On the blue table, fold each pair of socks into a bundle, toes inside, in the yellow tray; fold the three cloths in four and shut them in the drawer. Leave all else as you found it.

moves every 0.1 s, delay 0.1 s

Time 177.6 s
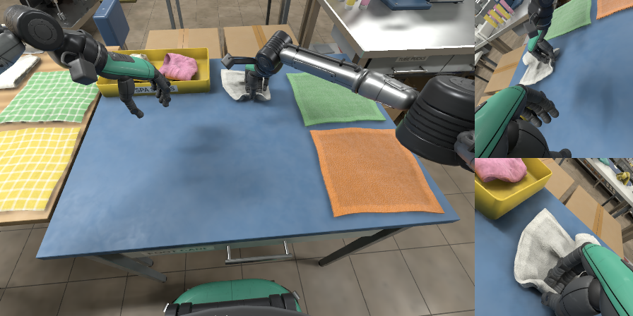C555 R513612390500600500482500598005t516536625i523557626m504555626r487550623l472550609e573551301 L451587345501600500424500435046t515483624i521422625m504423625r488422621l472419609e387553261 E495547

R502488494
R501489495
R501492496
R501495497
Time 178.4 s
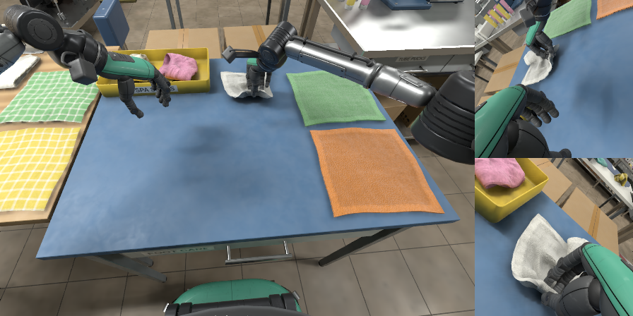C555 R514607387500600500482500598005t516536625i523557626m504555626r487550623l472550609e576550300 L451587345500600500424501435046t515483624i521422625m504423625r488422621l472419609e387553261 E495547

R501499495
R502499489500499500500
R503498484
R504498480499498500500
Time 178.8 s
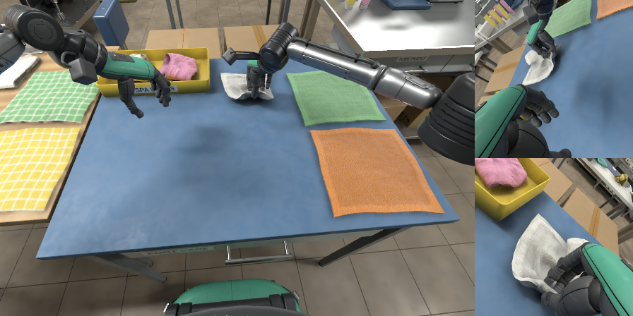C555 R514606384500600500481500598005t516536625i523557626m504555626r487550623l472550609e580550299 L451587345501600500424501435046t515483624i521422625m504423625r488422621l472419609e387553261 E495547

R504498476499497500500
R505498473500496500500
R506498472500496500500e523497490
R506498473499496500500e521496490
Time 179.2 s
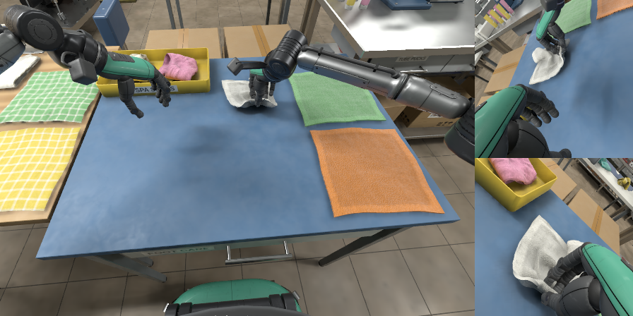C555 R517605371500600501476499597005t516536625i523557626m504555626r487550623l472550609e589550295 L451586345501600500424501435046t515483624i521422625m504423625r488422621l472419609e387553261 E495547

R506498473499495500500e520497489
R507499473499495500500e520498488
R507499473499495500500
R507499473499494500500
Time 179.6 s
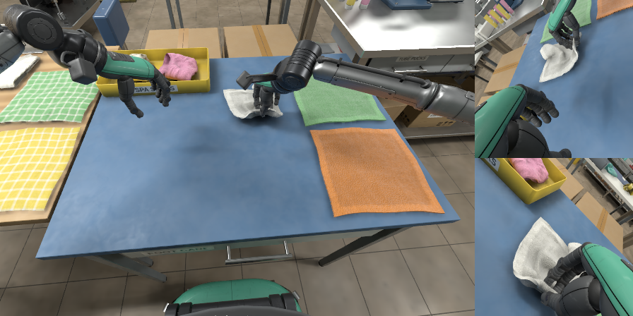C555 R519604361500600500470500595005t517536625i523557626m504555626r487550623l472550609e598548290 L451586345501600500424500435046t515483624i521422625m504423625r488422621l472419609e387553261 E495547

R507498473500494500500
R508499473500494500500
R508499474499494500500
R509499474499493500500
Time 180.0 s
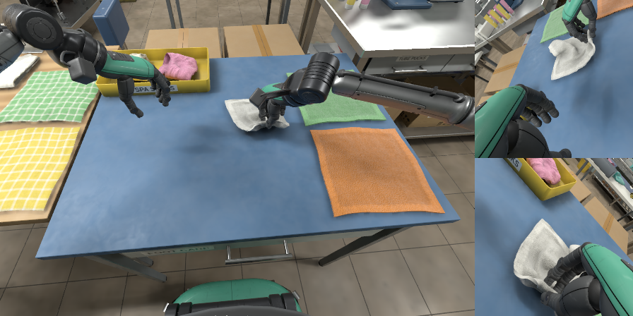C555 R523604350500600501461499592005t517536625i523558626m504554626r487550623l472550609e606548283 L451586345501600500424501435046t515483624i521422625m504423625r488422621l472419609e387553261 E495547

R510499474499493500500
R510500474499492500500
R510500474499492500500i497476489
R511499474500492500500e516490481
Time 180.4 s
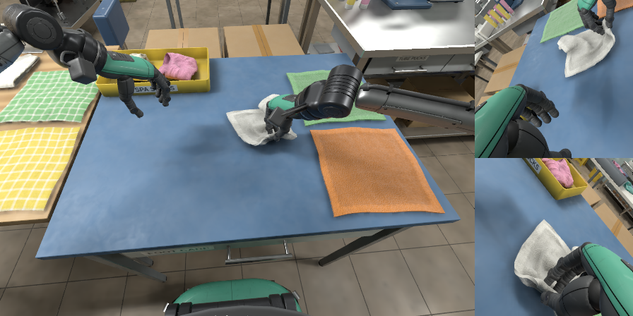C555 R527604339500600500451500587005t517537625i522558626m504554626r487549623l472550609e613546275 L451586345501600500424501435046t515483624i521422625m504423625r488422621l472419609e387553261 E495547

R511499475500491500500
R511499476499491500500
R510500478499492500500
R509500482500493500500
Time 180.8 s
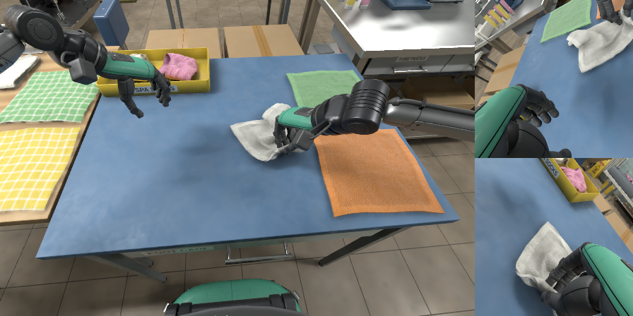C555 R532604328500600500439500579004t517537625i520558626m503554626r487549622l472550609e619542267 L451586345501600500424501435046t515483624i521422625m504423625r488422621l472419609e387553262 E495547

R506500487500494500500
R504499491499496500500
R502499495
hold
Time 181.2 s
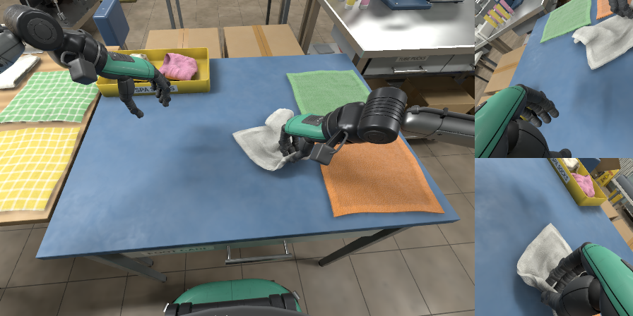C555 R534604324500600500435500576004t517537625i520558626m503554626r487549622l472550609e622541263 L451586345500600500424501435046t515483624i521422625m504423625r488422621l472419609e387553262 E495547

hold
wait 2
L506500500500501501500t500503500i500498500m500497500r500498500l500498500
L513500500500502501500t500509500i500492500m500491500r500492500l500492500
L520501499500502500500t500510500i500491500m500490500r500491500l501493501
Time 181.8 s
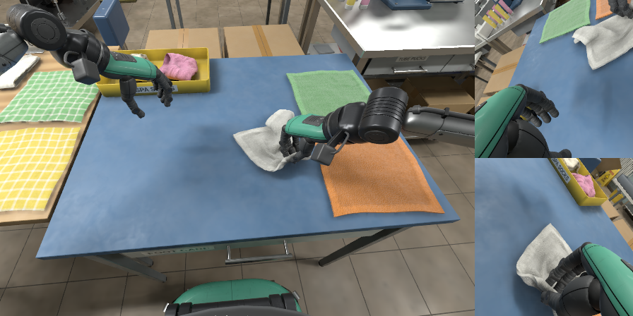C555 R534604324500600500436500576004t517537625i520558626m503554626r487549622l472550609e622541263 L454587345499600500423500436053t515487624i521419625m504419625r488419621l472416609e388554263 E495547

L526502499500503499500
L531504499500503500500r500497500l501499500
L534505500500503500500l500498500
L535507500500504500500
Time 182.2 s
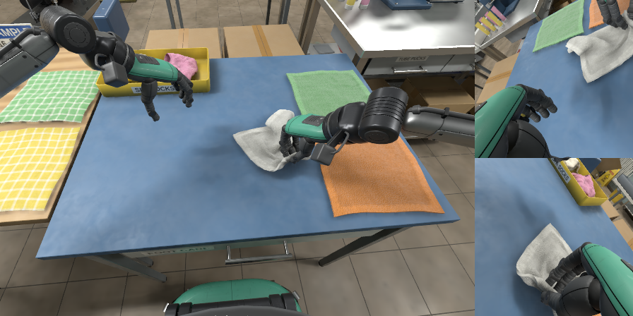C555 R534604324500600500436500576004t517537625i520558626m503554626r487549622l472550609e622541263 L468589345500600500420500440066t515494624i521413625m504412625r488412621l473410609e394556269 E495547

L535507500500504500500
L535509499500503500500
L534509500501503500500
L534510500501503500500
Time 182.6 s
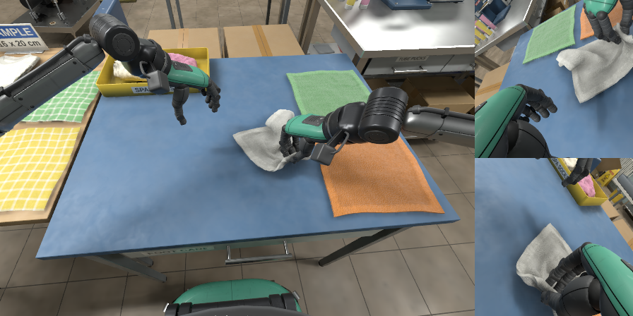C555 R534604324500600500436500576004t517537625i520558626m503554626r487549622l472550609e622541263 L483593345499600500417500445067t515494624i521413625m504412625r488412621l473412609e402559275 E495547

L534511500500503499500e519504513
L534511500
L533511500500502500500
L533512500501503500500
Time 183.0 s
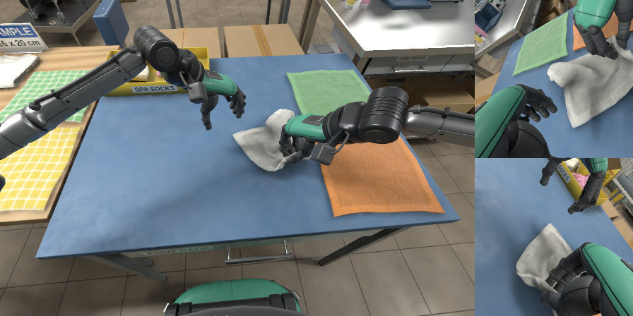C555 R534604324500600500436500576004t517537625i520558626m503554626r487549622l472550609e622541263 L496597345500600499415500447067t515494624i521413625m504412625r488412621l473412609e411561281 E495547

L532514500
L528518500500502500500
R500500500 L522522500
L513525500
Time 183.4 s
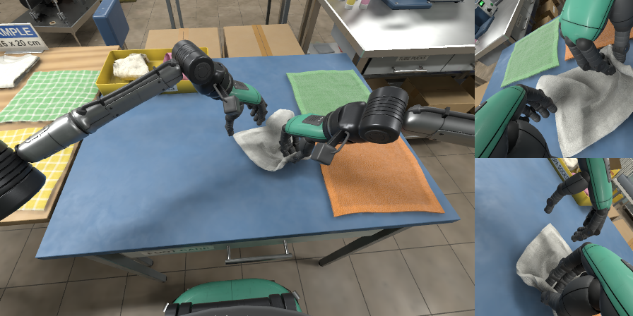C555 R534604324500600500436500577004t517537625i520558626m503554626r487549622l472550609e622541263 L508605345500600499414499450067t515494624i521413625m504412625r488412621l473412609e420564284 E495547

L505524500
L500519500
L500513499
L500505500
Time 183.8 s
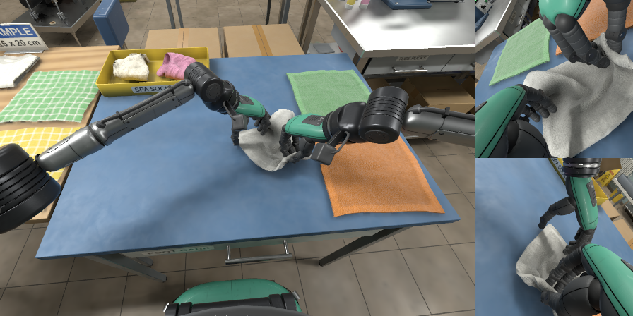C555 R534604324500600500436500576004t517537625i520558626m503554626r487549622l472550609e622541263 L510613345500600500414500450066t515494624i521413625m504412625r488412621l473412609e422568282 E495547

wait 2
Lt500497500i500503500m500503500r500503500l499500500
L500501500500500500500t500495500i500506500m500505500r500505500l499502500
Lt500495500r500505500l500502500
Lt500495500i500505500m500505500r500505500l500500499
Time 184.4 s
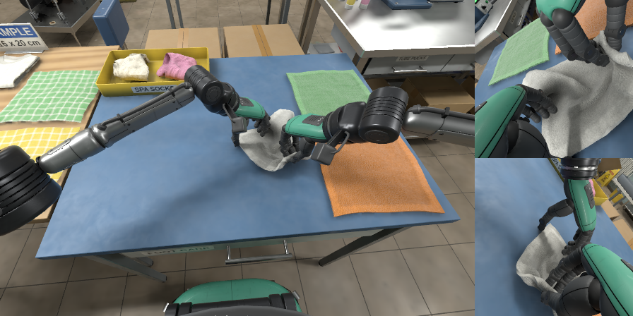C555 R534604324500600500436500576004t517537625i520558626m503554626r487549622l472550609e622541263 L510613345500600500414500450058t515490624i521417625m504416625r488416621l473416611e422568282 E495547

Lt500496500i500505500m500505500r500505500
Lt500496500i500505500m500505500r500505500l499497498
Lt500496500i500505500m500505500r500505500l499492498
Lt500496500i500505500m500504500r500505500
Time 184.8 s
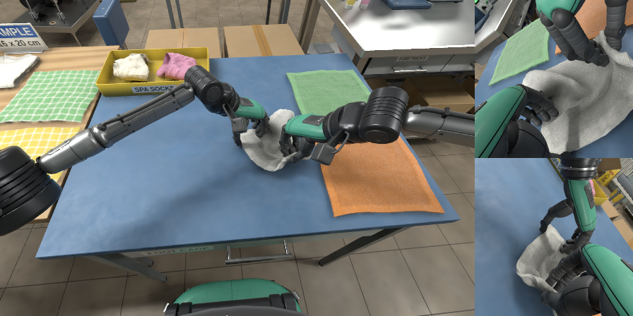C555 R534604324500600500436500576004t517537625i520558626m503554626r487549622l472550609e622541263 L510613345500600500414500450049t515486624i521422625m504421625r488422621l474417611e422568282 E495547

Lt500496500i500505500m500504500r500505500
Lt500496500i500505500m500504500r500505500
Lt500496500i500505500m500504500r500505500
Lt499496500i500505500m500504501r500505500
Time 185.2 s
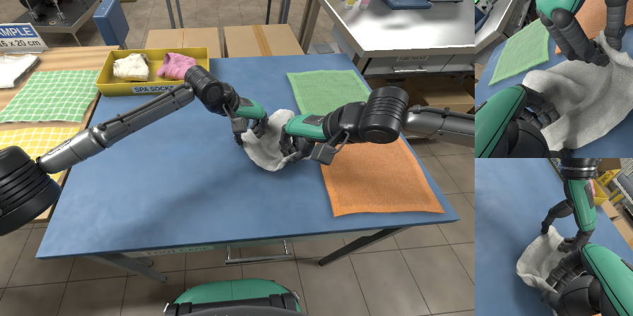C555 R534604324500600500436500576004t517537625i520558626m503554626r487549622l472550609e622541263 L509613345500600500414500450039t516481624i521428625m504426625r488428621l473410609e422568282 E495547

Lt499496500i500505500m500504501r500505500
Lt500496500i500505500m500504500r500505500
Lt500496500i500505500m500505500r500505500
Lt500496500i500505500m500505500r500505500
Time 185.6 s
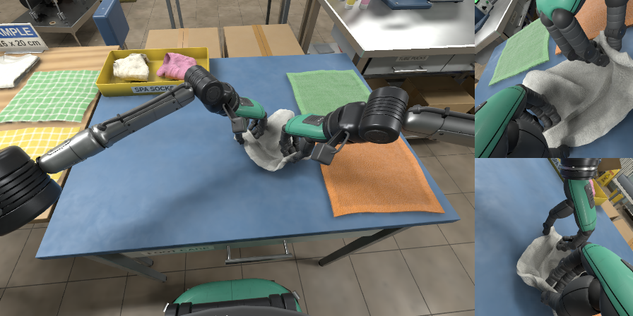C555 R534604324500600500436500576004t517537625i520558626m503554626r487549622l472550609e622541263 L509613345500600500414500450029t515476625i521433625m504431625r488434622l472410609e422568282 E495547

Lt500496500i500505500m500505500r500505500
Lt500496500i500505500m500505500r500505500
Lt500495500i500505500m500504500r500505500
Lt500495500i500506500m500504500r500505500
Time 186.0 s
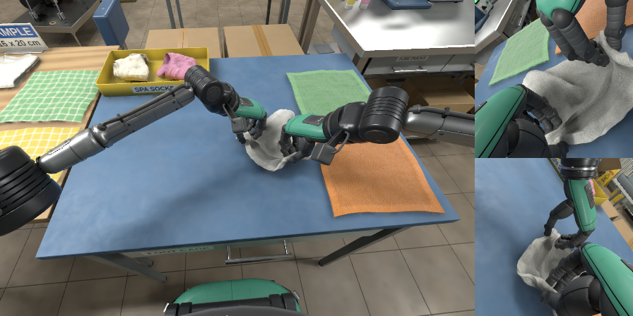C555 R534604324500600500436500576004t517537625i520558626m503554626r487549622l472550609e622541263 L509613345500600500414500450017t515471625i521440626m504438625r488441622l472410609e422568282 E495547

Lt500496500i500506500m500504500r500505500
Lt500495500i500506500m500504501r500505500
Lt500495499i500507499m500504500r500505500
Lt500494499i500508499m500505500r500505500
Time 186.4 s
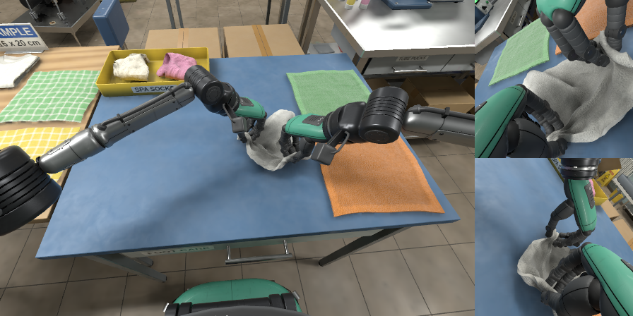C555 R534604324500600500436500576004t517537625i520558626m503554626r487549622l472550609e622541263 L510613345500600500414500450010t515468625i521444626m504442626r488447622l472410609e422568282 E495547

Lt500493499i500505499m500505500r500505500
Lt500497499i500502499m500505500r500504500
Lm500506499
Lm500507499
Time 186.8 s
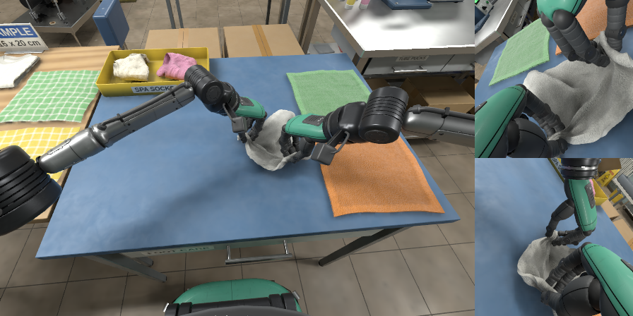C555 R534604324500600500436500576004t517537625i520558626m503554626r487549622l472550609e622541263 L510613345500600500414500450008t515470625i521446626m504447626r488452622l472410609e422568282 E495547

Lt501488497i499506498m500503498
Lt502473491i498514495m500505496l500501500
Lt504461482i498520490m501509494
Lt506459479i498522489m501511494l500502501
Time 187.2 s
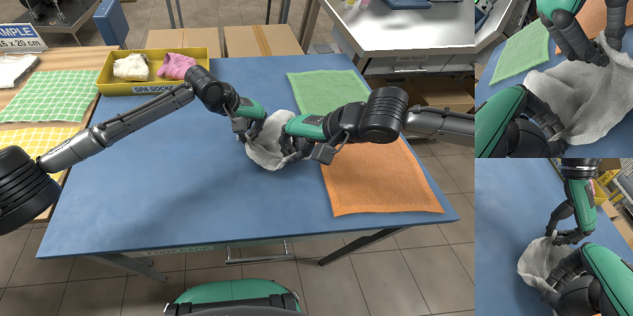C555 R534604324500600500436500576004t517537625i520558626m503554626r487549622l472550609e622541263 L509613345500600500414500450005t514468625i520448626m504447625r488453622l472411609e422568282 E495547

Ll500503501
hold
Ll500501500
Lt505460479
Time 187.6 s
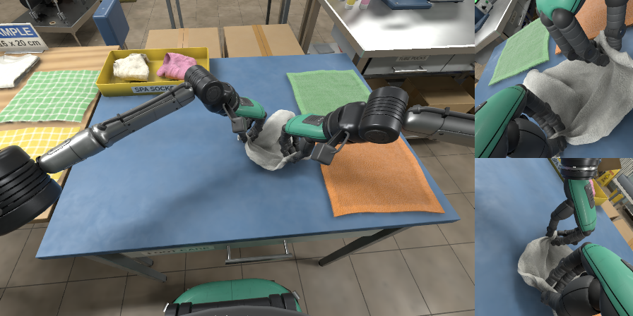C555 R534604324500600500436500576004t517537625i520558626m503554626r487549622l472550609e622541263 L509613345500600500414500450004t515467625i521448626m504447625r488453622l472413610e422568282 E495547

Li497522489
Ll500501500
hold
Lm501512494
L499500500
R499498500 L498497499m500512494
R498495500500499500500 L495492499500499500500
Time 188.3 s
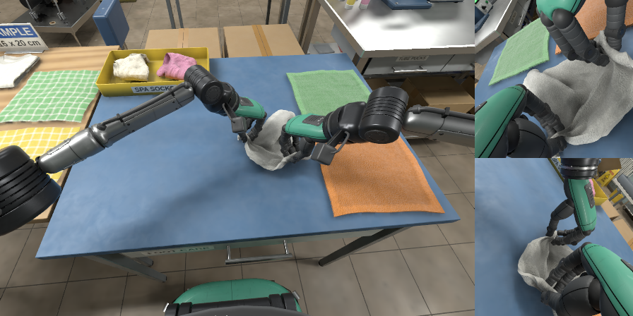C555 R534603324500600500436500577004t517537625i520558626m503554626r487549622l472550609e622541263 L509613345500600500414500450004t515467625i521448626m506447625r488453622l472415610e422568282 E495547

R497492501 L492485499
R495489501500499500500 L489480499500498500500
R493487501500498500500 L488476497500497500500
R492486501500498500500 L485475497500497500500e485488499
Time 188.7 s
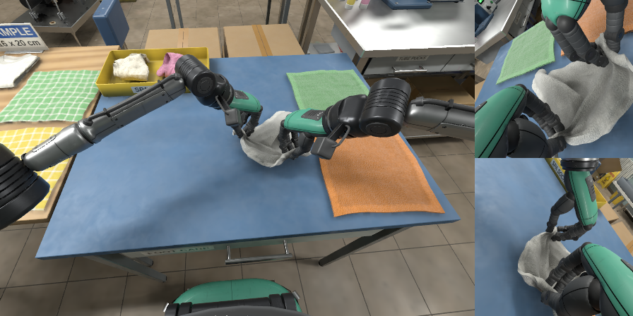C555 R531599325500600500434500575004t517537625i520558626m503554626r487549622l472550609e621540264 L504604344500600500415500447004t515467625i521448626m504447625r488453622l472415610e417565282 E495547

R491484502500498500500 L484475496500497500500
R489483503500498500500 L482476496499496500500
R488484504500497500500 L481478496500495500500
R487484505500497500500 L480478495500495500500
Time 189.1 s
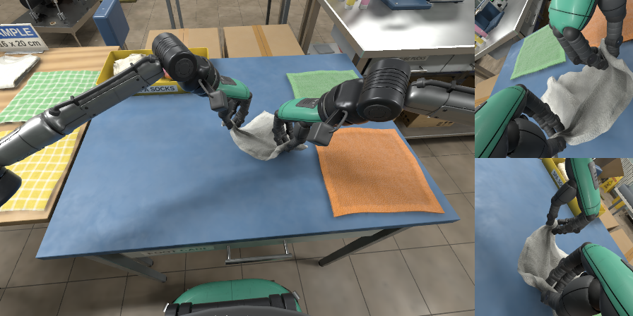C555 R526592326500600500431500572004t518537625i520559626m503554626r487549622l472550609e619540268 L496594342500600501419501442004t514467625i521448626m504447626r488453622l472415610e410561280 E495547

R486483505500497500500 L480479494499495500500
R485483505 L480479494499495500500
R484482505500498500500 L480480493500495501500
R485482506499497500500 L479479493500494501500
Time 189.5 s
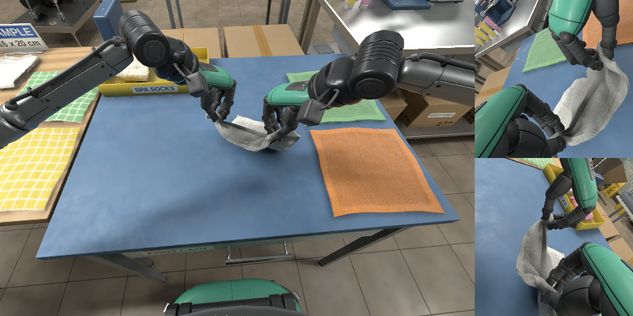C555 R520584328500600500428500570004t518538625i520559626m503554626r487548622l472550609e615539275 L488585340500600501424500435004t514467625i521448626m504447626r488453622l472415610e403558277 E495547

R485480506500497500500e488493516 L480479494499494500500
R485480506500498500500 L481478494499495500500
R485479505500498500500 L482477494500496500500
R485478505500498500500 L483476494500496500500
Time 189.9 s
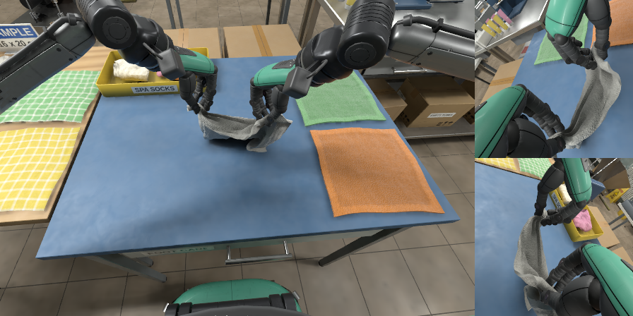C555 R513576331500600500426500567004t518538625i520559626m503554626r487548622l472550609e610537281 L480575337500600501429501430004t514467624i521448626m504447626r488452622l472415610e398554274 E495547

R485477505500498500500 L483476493500496500500
R486477506500498500500 L483476494500496500500
R486476506 L484476493499496500500
R486475506500499500500 L485476494499496501500
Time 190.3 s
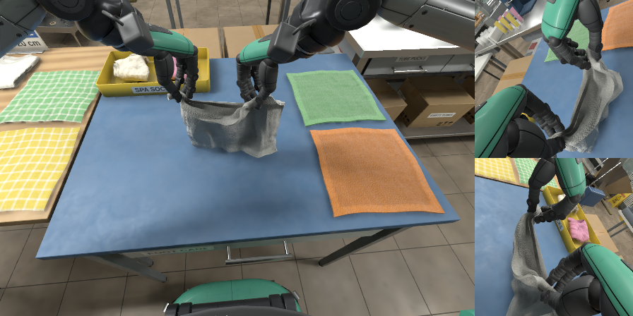C555 R508567333500600500425500566004t518538624i520559626m503554626r487548622l472550609e605534287 L473566334501600500432501426004t513467624i521448626m504447626r488452622l472415610e393550271 E495547

R487477505500499500500 L487479495500496501500
R489481504500499499500 L489483495500497500500e493489496
R493487503e493492506 L492487496
R496491502500499500500e496493503 L495491498499499500500
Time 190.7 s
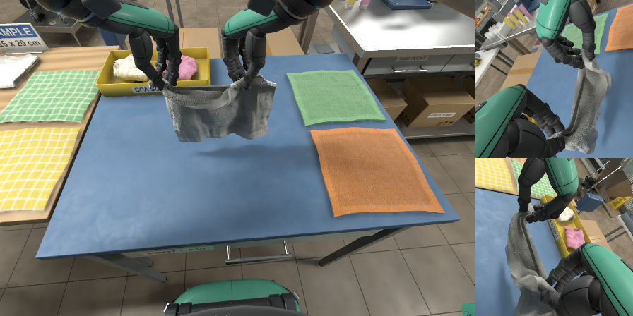C555 R503558335500600500424500565004t518538624i520559626m503554626r487548622l472550609e600531291 L469558332500600500435500424004t513466624i521448626m504447626r488452622l472415610e390546269 E495547

R498495501 L498495499i498523489
hold
R500500500
Lt507459479m500513494
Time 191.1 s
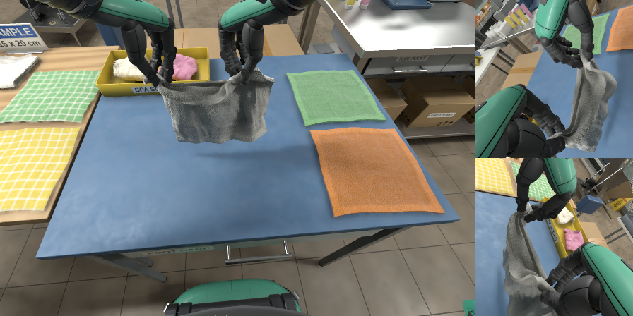C555 R502558335500600500423500564004t518538624i520559626m503554626r487548622l472550609e599530292 L468558332500600500436500423004t513467625i521449626m504447626r488452622l472415610e390545269 E495547

hold
hold
Lt507458479i498523489
hold
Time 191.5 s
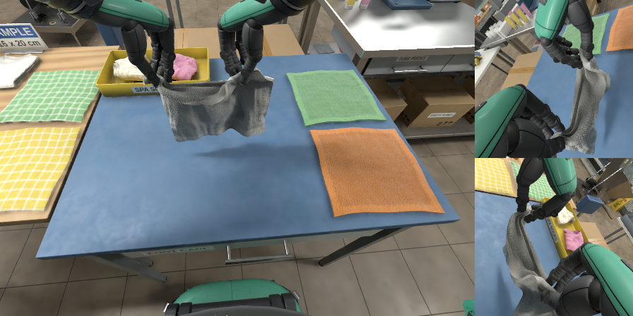C555 R503558335500600500423500564004t518538624i520559626m503554626r487548622l472550609e599530292 L468558332500600500436500423004t513467625i521449626m501448626r488452622l472415610e390545269 E495547

hold
Li498524488m504513494
hold
hold
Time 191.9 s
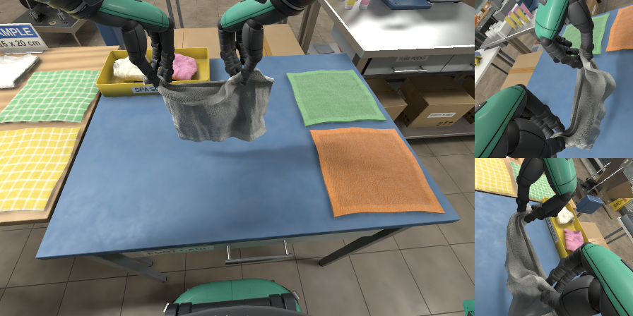C555 R503558335500600500423500564004t518538624i520559626m503554626r487548622l472550609e599530292 L468558332500600500436500423004t513467625i521449626m503447626r488452622l472415610e390545269 E495547

Lm502514493
hold
hold
hold
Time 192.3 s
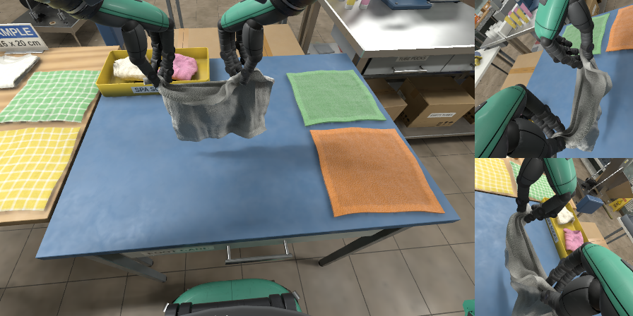C555 R503558335500600500423500564004t518538624i520559626m503554626r487548622l472550609e599530292 L468558332500600500436500423004t513467625i521449626m502448626r488452622l472415610e390545269 E495547

hold
hold
hold
hold
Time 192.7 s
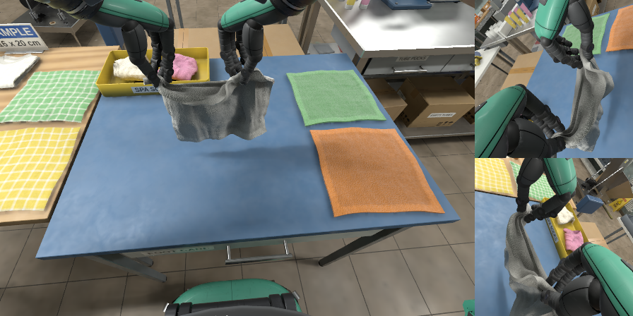C555 R503558335500600500423500564004t518538624i520559626m503554626r487548622l472550609e599530292 L468558332500600500436500423004t513467625i521449626m502448626r488452622l472415610e390545269 E495547

hold
hold
hold
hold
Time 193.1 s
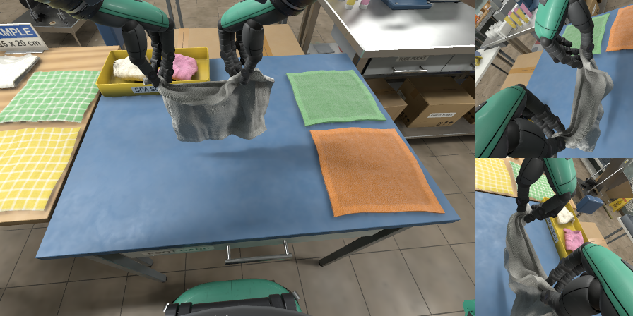C555 R503558335500600500423500564004t518538624i520559626m503554626r487548622l472550609e599530292 L468558332500600500436500423004t513467625i521449626m502448626r488452622l472415610e390545269 E495547

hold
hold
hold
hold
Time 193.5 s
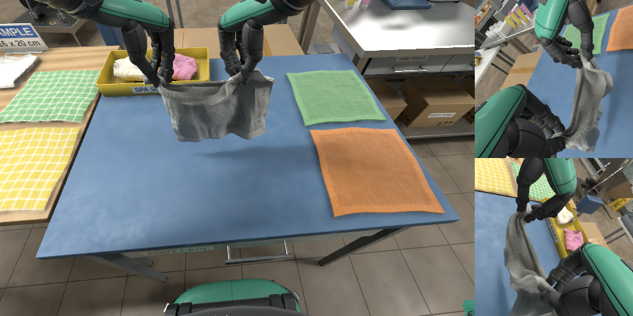C555 R503558335500600500423500564004t518538624i520559626m503554626r487548622l472550609e599530292 L468558332500600500436500423004t513467625i521449626m502448626r488452622l472415610e390545269 E495547

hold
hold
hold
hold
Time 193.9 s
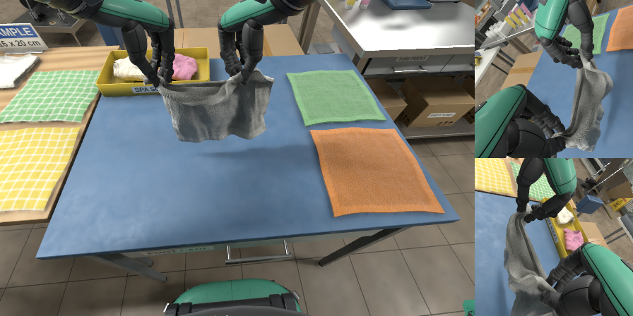C555 R503558335500600500423500564004t518538624i520559626m503554626r487548622l472550609e599530292 L468558332500600500436500423004t513467625i521449626m502448626r488452622l472415610e390545269 E495547

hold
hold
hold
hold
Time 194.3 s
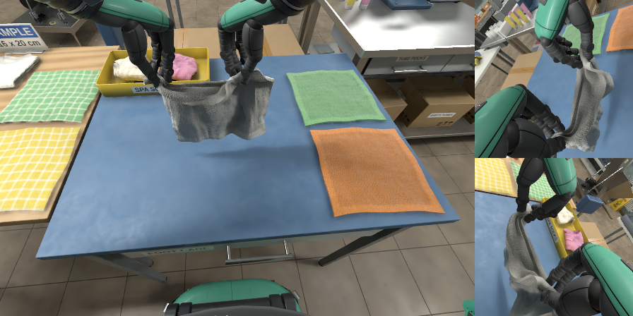C555 R503558335500600500423500564004t518538624i520559626m503554626r487548622l472550609e599530292 L468558332500600500436500423004t513467625i521449626m502448626r488452622l472415610e390545269 E495547

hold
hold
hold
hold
